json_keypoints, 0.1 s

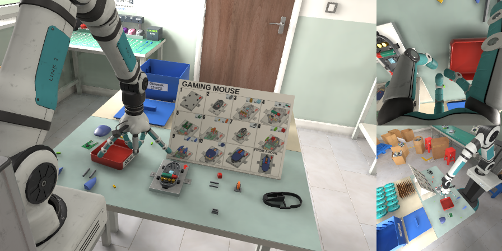R 533 -20 72, -1 1 -100, 91 42 -1, 20, tips 0 -19 133, 112 -36 129, 10 14 133, -10 15 133, -113 -37 129. Base. Camera -242 -345 659, 85 16 -50, 22 -97 7
{"arm": {"points": [534.3, -20.9, 192.0, 514.8, -28.7, 72.1, 551.4, -12.0, 71.9], "thumb": [0.0, -18.7, 132.9], "index": [112.4, -36.2, 129.1], "middle": [10.4, 14.3, 133.1], "ring": [-10.4, 14.7, 132.8], "little": [-112.7, -36.5, 129.4]}, "base": [0.0, 0.0, 0.000]}

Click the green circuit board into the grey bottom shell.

{"arm": {"points": [548.7, 36.6, 192.0, 532.5, 24.9, 72.0, 564.1, 49.3, 72.0], "thumb": [0.0, -18.1, 133.7], "index": [112.5, -36.1, 129.0], "middle": [10.4, 14.4, 133.1], "ring": [-10.4, 14.9, 132.7], "little": [-112.9, -36.5, 129.4]}, "base": [-0.1, -0.2, 0.000]}
